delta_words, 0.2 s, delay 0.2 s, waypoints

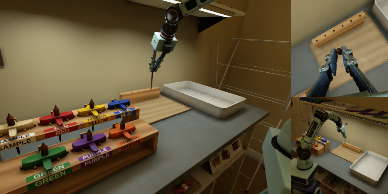R 55 154 839, -20 86 46, 92 0 40, 14. Base. Camera 409, 3 36 93, 100 -7 0

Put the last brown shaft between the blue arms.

R left 40 up 20 near 110 tipnear 1 close 14 B500500500
